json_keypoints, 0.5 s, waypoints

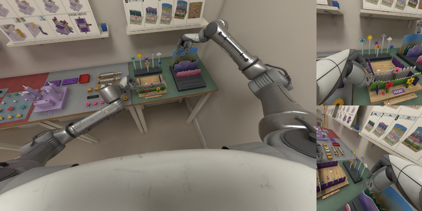R 743 -214 197, 0 35 -94, 74 63 23, 4, tips 16 36 134, 17 65 135, 7 47 80, -11 43 71. L 604 79 73, 22 -59 -78, -97 -17 -14, 3, tips 17 -38 133, 17 -66 135, 7 -48 72, -11 -45 65. Base. Camera 123 -8 620, 50 -5 -86, -11 -99 0
{"right": {"points": [743.5, -255.9, 309.6, 734.1, -221.8, 194.3, 751.9, -206.8, 199.8], "thumb": [16.2, 36.0, 134.0], "index": [17.2, 65.3, 135.4], "middle": [7.0, 47.1, 79.7], "ring": [-10.6, 43.2, 71.2]}, "left": {"points": [577.8, 149.6, 166.5, 593.0, 76.7, 71.7, 615.3, 80.6, 75.0], "thumb": [16.6, -38.2, 133.3], "index": [16.8, -66.0, 134.7], "middle": [6.9, -48.4, 72.1], "ring": [-10.7, -44.5, 64.9]}, "base": [0.0, 0.0, 0.000]}

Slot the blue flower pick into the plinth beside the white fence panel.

{"right": {"points": [742.5, -230.1, 287.6, 742.1, -200.8, 170.6, 762.0, -187.8, 176.4], "thumb": [16.0, 35.7, 133.6], "index": [17.2, 65.2, 135.4], "middle": [6.9, 47.2, 78.5], "ring": [-10.6, 43.2, 71.3]}, "left": {"points": [583.9, 170.3, 204.2, 598.4, 98.1, 108.8, 621.0, 102.0, 112.0], "thumb": [16.5, -36.1, 133.6], "index": [17.0, -65.6, 134.8], "middle": [7.0, -45.8, 78.4], "ring": [-10.7, -43.5, 70.9]}, "base": [-0.2, 0.4, 0.000]}
